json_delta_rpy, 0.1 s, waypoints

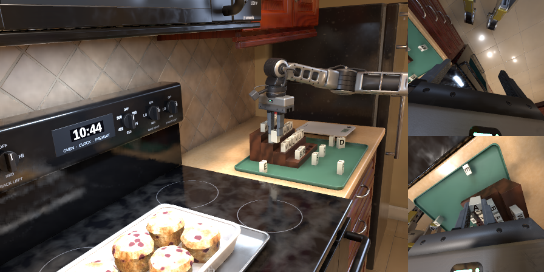R 513 -418 130, 1 0 -100, 42 -91 0, 25. L 280 -11 276, 0 0 -100, 0 100 0, 110. Camera 1006 612 470, -22 -93 -29, -97 25 -6

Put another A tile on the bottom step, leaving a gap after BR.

{"right": {"position": {"x": -77.5, "y": -9.2, "z": -0.5}, "rotation": {"roll": 0.3, "pitch": 0.4, "yaw": -34.7}, "grip": 0.00}, "left": {"position": {"x": -0.3, "y": -0.4, "z": 0.1}, "rotation": {"roll": 0.0, "pitch": 0.0, "yaw": 0.3}}}
